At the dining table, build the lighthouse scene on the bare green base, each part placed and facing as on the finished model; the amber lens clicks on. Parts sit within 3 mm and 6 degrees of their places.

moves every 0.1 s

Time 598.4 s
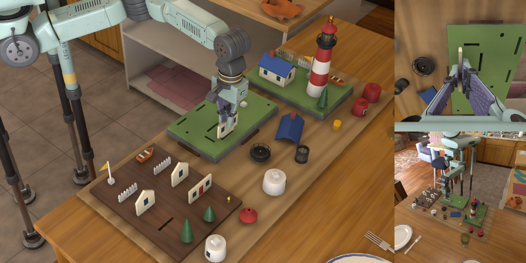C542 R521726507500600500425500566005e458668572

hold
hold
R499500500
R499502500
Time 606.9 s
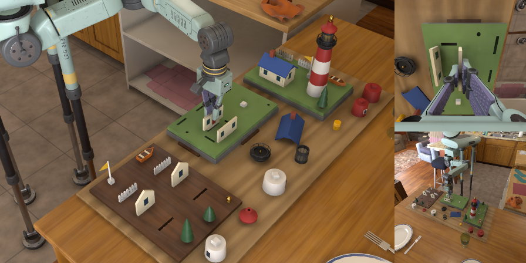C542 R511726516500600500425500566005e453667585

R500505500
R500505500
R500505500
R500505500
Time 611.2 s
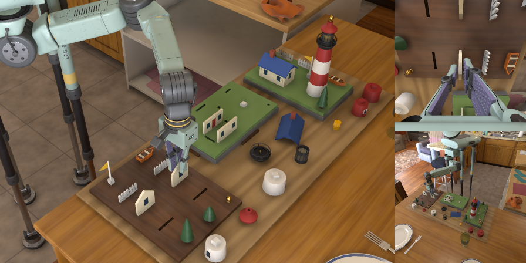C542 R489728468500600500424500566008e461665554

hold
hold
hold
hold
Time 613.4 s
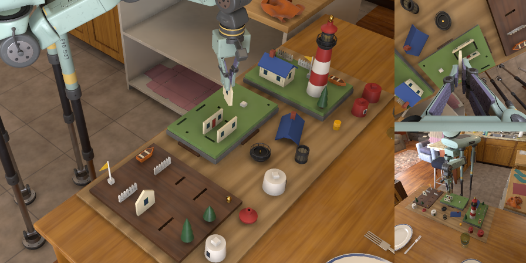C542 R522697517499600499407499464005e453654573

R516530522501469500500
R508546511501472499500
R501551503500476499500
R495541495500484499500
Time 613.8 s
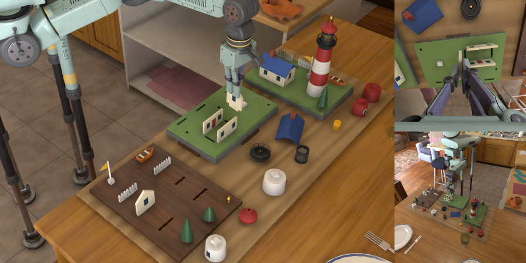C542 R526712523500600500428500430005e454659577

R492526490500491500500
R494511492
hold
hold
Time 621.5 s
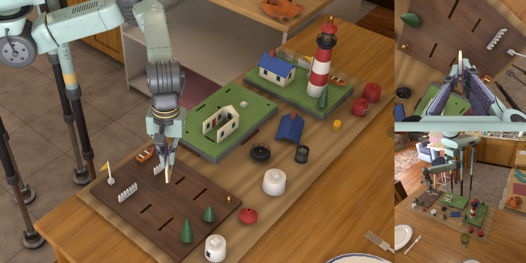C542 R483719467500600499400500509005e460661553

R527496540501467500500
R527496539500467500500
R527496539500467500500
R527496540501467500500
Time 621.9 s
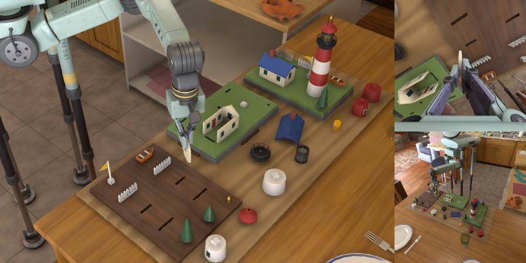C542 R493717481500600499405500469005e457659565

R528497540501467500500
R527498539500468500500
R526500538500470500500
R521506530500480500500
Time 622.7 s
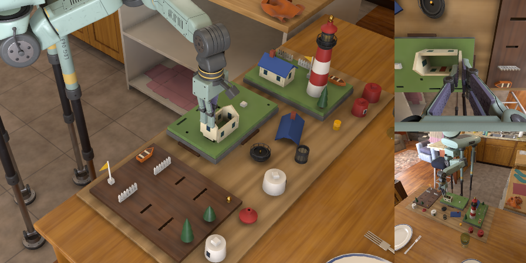C542 R508719503500600500434500425005e454659575

hold
hold
R500500500
R501502501
R502503502
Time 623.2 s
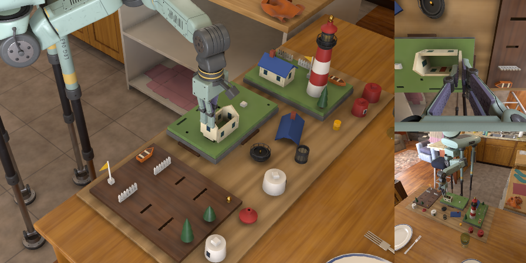C542 R508720503500600500434500425005e454659575

R502504502500499500500
R501505501
R500505500
R500505500
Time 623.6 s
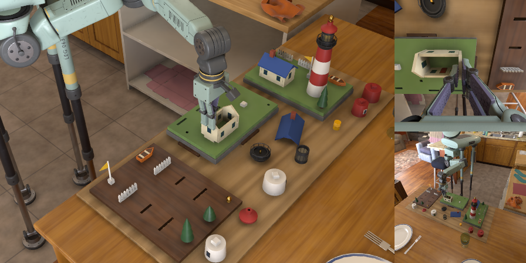C542 R509722503500600500434500425005e454660576

R500505500
R500505500
R500504499
hold
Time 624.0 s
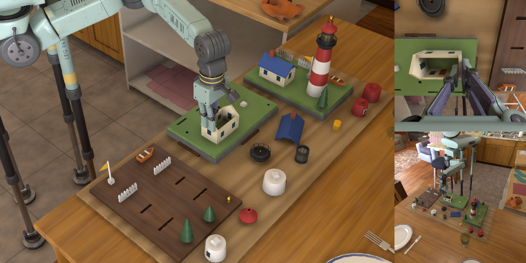C542 R509724503500600500434500425005e455660576

hold
R500500500
R500500500500500500511
hold
hold
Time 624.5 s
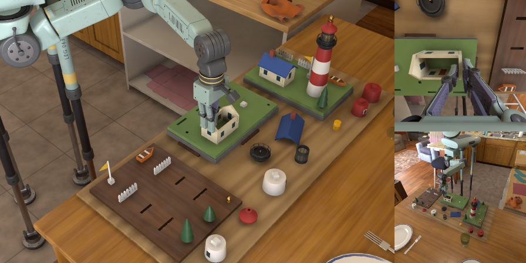C542 R509724503500600500434500425014e455660576

hold
hold
hold
R500487500
R499476499500502500500
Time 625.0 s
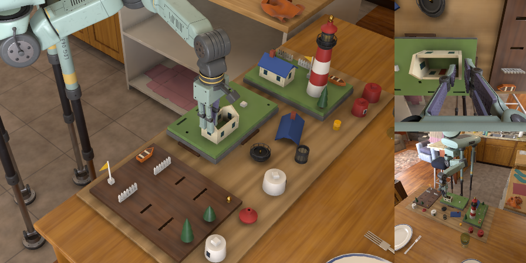C542 R509722503500600500434500425017e455660576

R493473495500511500500
R487481491500521500500
R481491486500529500500
R478499483500534500503
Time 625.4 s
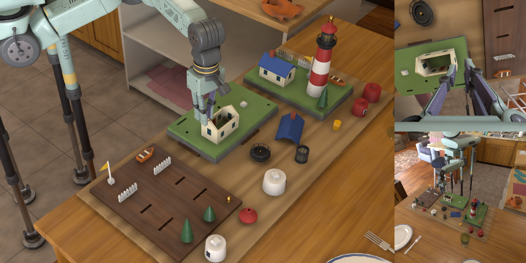C542 R504714500500600500417500444017e454657575

R476506481500536500500
R475510481500536500500
R474514481500536500500
R475516481500535500500
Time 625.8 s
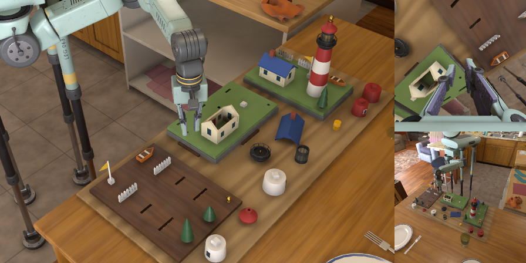C542 R495717493500600500401500485020e455660574

R475517480500535501500
R473518479500536501500
R474518481500535500500
R475518482500534500500
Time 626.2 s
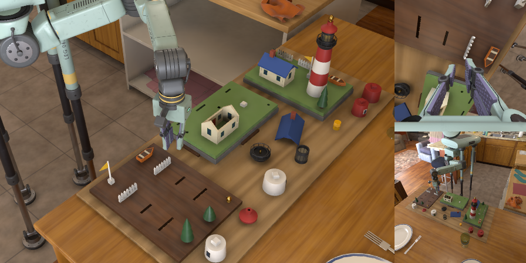C542 R483725484500600500409500541020e458665571

R479517484500527500500
R485515488500519500500
R492509494500510500500
R497503498
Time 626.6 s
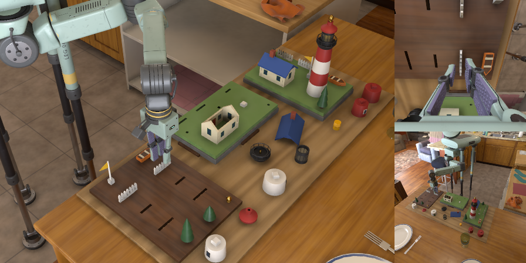C542 R477730479500600500425500566020e459668568

hold
hold
R500508500
R500515500
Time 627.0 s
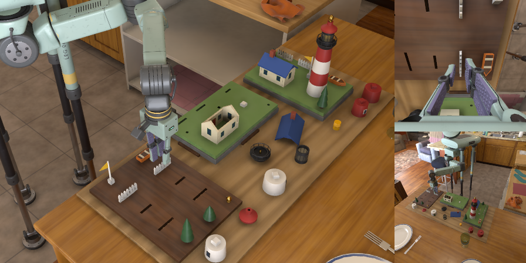C542 R477731479500600500425500566020e459669568

R500520500
R500517500
R500511500
hold
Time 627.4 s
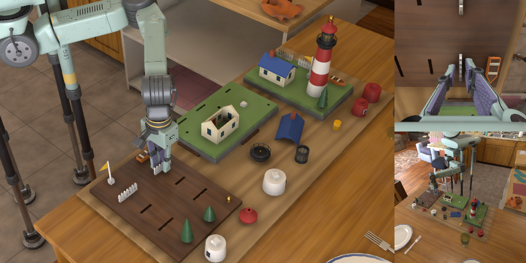C542 R476738479500600500425500566020e460672568

hold
R500500501500500500480
hold
R500500500
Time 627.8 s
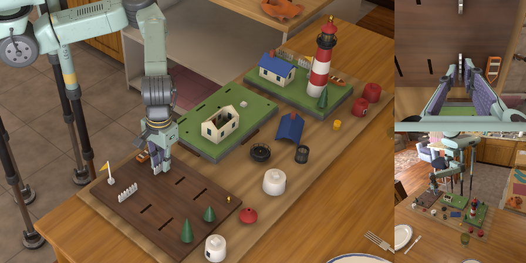C542 R477738479500600500425500566013e460672568

hold
hold
hold
hold
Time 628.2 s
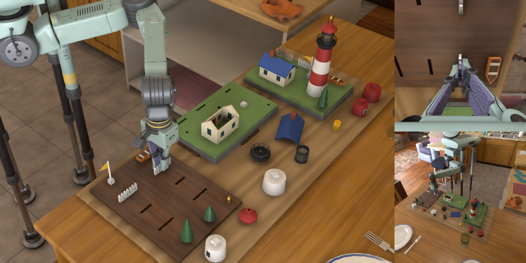C542 R476738479500600500425500566003e460672568

hold
hold
hold
R500492500
R498484501500501500500
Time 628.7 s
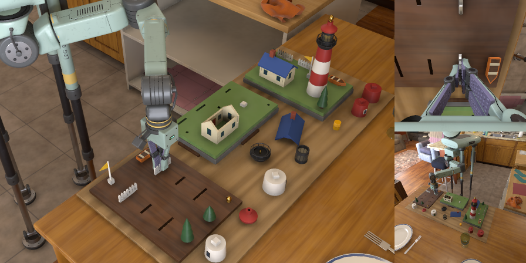C542 R476737479500600500425500566003e460672568

R488478505500504500500
R475477511500509500500
R462476517500515500500
R456479520500518501500
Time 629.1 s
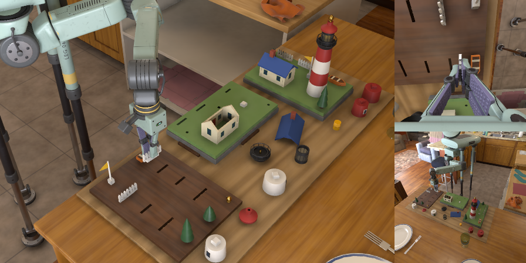C542 R467728483501600500433501574003e457667573

R461487517500516501500
R472495512501511501500
R486500506501506501500
R495501502
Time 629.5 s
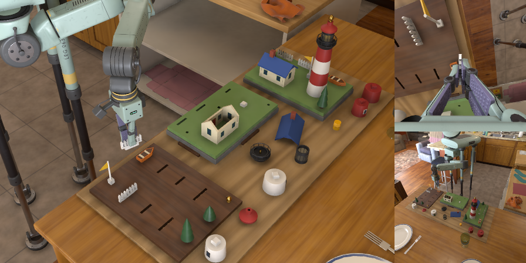C542 R455725488501600500447500585003e455665578

hold
hold
B500500501
B502503509
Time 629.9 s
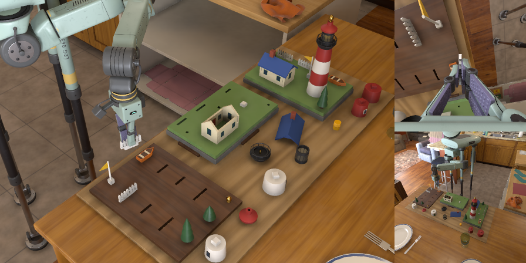C542 R456725488500600500447500585003e455665579

B505507523
B508512539
B511517554
B513521564
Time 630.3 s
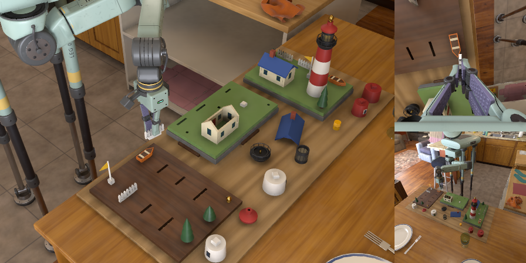C542 R474725501500600500437500578003e462665588

B514523571
B514522570
B513521567
R500500500 B512518557
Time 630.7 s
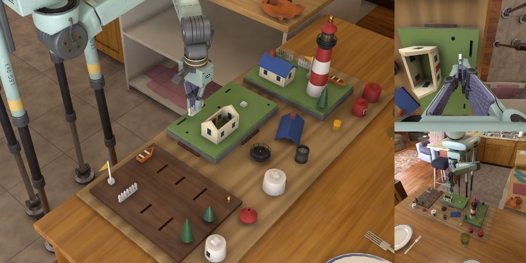C542 R501725527500600500423500564003e472665610

B509515546
B506509530
B502504513
hold
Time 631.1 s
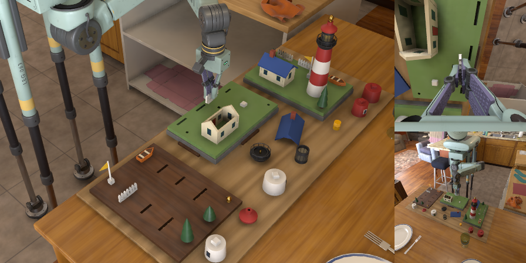C542 R510725538500600500418500558003e475665622

hold
hold
hold
R492505500500503500500
R484510500500505500500
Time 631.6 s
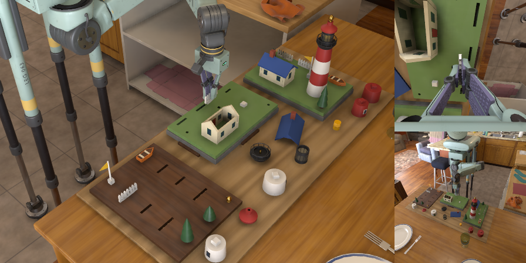C542 R509725538500600500419500559003e475665622

R481512500500507500500
R483510500500507500500
R489507500
hold
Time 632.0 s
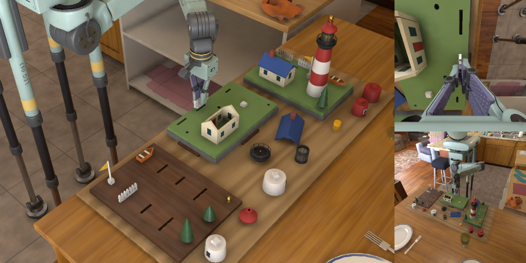C542 R502730538501600500425500566003e474667624

hold
hold
R500501499
R500503499500501500500
R500504499
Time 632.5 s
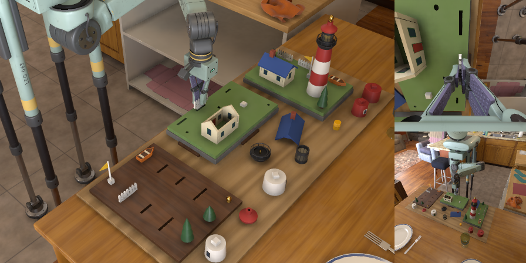C542 R502730538500600500425500566003e474668624

R500505500
R499505500
R499505500
R500505500
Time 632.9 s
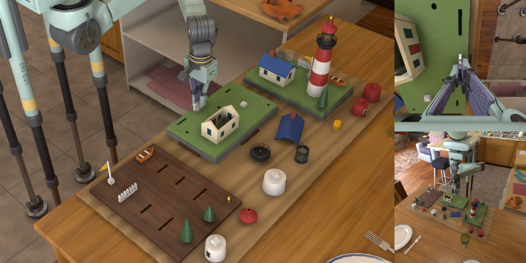C542 R502732538500600500425500566003e474669624

R500506500
hold
R500502500
hold
hold
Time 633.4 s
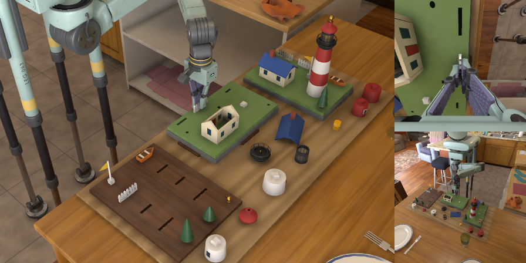C542 R502734538500600500425500566003e475669624

R500500500500500500510
R500500500500500500509
hold
hold
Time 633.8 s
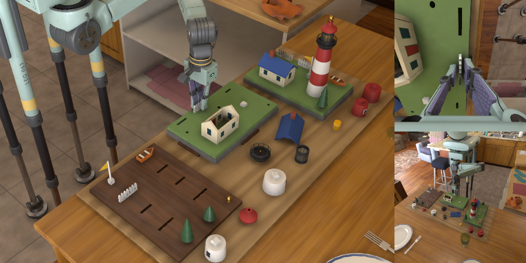C542 R502734538500600500425500566015e475669624

hold
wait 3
R500489500
R499478498
R493472488
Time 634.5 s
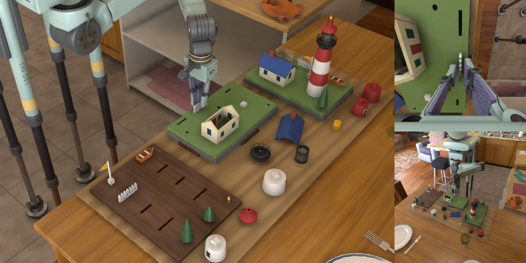C542 R502730538500600500425500566015e474667624

R486475475
R477483458
R471491447500500500503
R468499442
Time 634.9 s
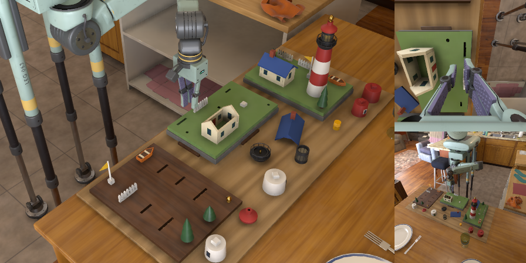C542 R495722525500600500425500566015e482661612

R467504442500500500503
R466506441
R466507440499500501500e525500437
R467506440e521504434
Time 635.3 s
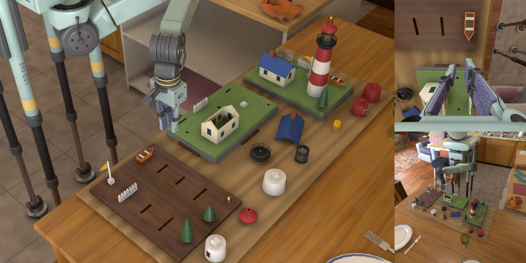C542 R482724502501600501425500566018e493657587

R468507441e515503434
R468506442499500500503
R467507441
R468507442
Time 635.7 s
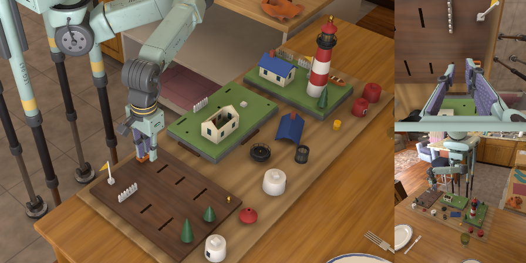C542 R467727474500600501425500566021e497658559

R470508447
R477508458
R484509470
R493506485
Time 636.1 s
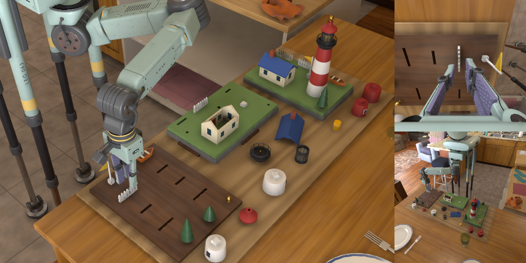C542 R457730457500600501425500566021e494659538

hold
R501500500
hold
R500501500
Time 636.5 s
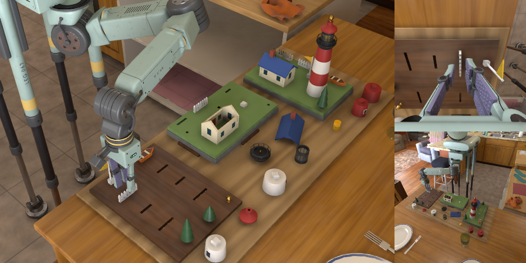C542 R456730456500600500425500566021e494660537

R500508500
R500515500
R500519500
R500518500
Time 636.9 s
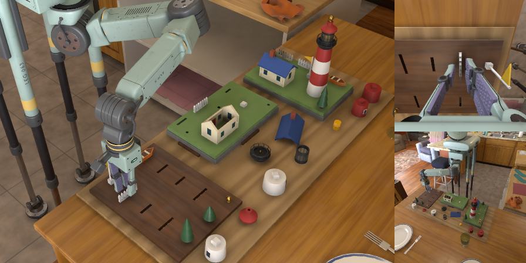C542 R456735455500600500425500566021e494662536

R500511500
hold
hold
R500499500500499500479
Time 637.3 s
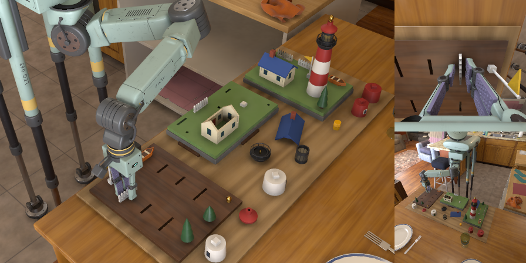C542 R456738455500600500425500566021e495663536

hold
R500500500500500500500
hold
hold
